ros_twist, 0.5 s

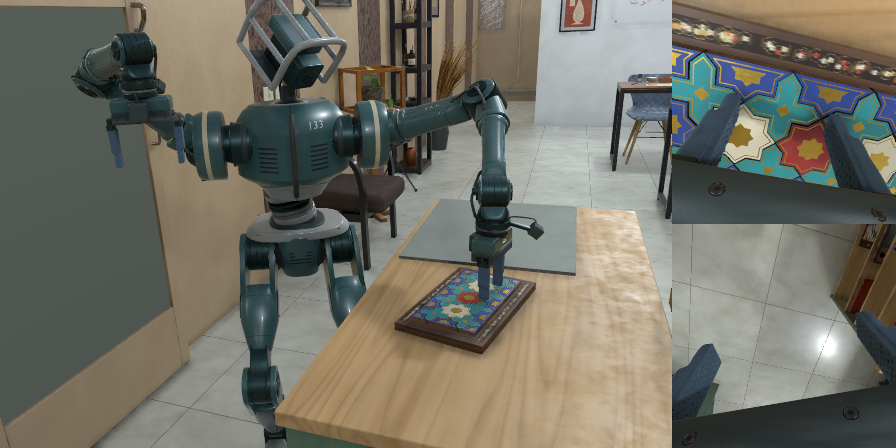R 413 -290 1154, 0 0 -100, 0 100 0, 110. L 500 388 846, 1 0 -100, 75 -66 1, 68. Base. Camera 1574 -29 1384, -94 8 -32, 10 99 -5

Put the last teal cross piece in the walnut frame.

right_twist: {linear: {x: 0.000, y: 0.000, z: 0.000}, angular: {x: 0.00, y: 0.00, z: 0.00}}
right_gripper: {position: 0.110}
left_twist: {linear: {x: -0.053, y: 0.021, z: 0.062}, angular: {x: 0.00, y: 0.00, z: 0.53}}
left_gripper: {position: 0.100}
cmd_vel: {linear: {x: 0.000, y: 0.000}, angular: {z: 0.000}}
